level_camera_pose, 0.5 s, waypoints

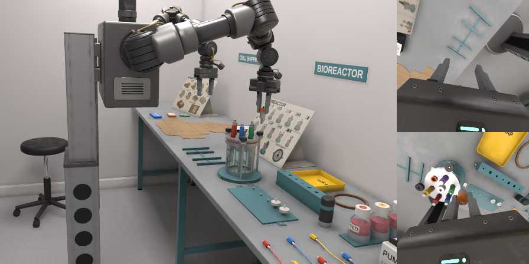R 266 257 1456, 1 100 0, 84 -1 -54, 22. L 43 245 1784, 0 100 0, -76 0 -65, 60. Base. Camera 552, 1 24 97, 100 -5 0
R567564614501600500584499446022 L511561696500600500424500435060 B500500500

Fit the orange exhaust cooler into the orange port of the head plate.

R552569634500600500584500446011
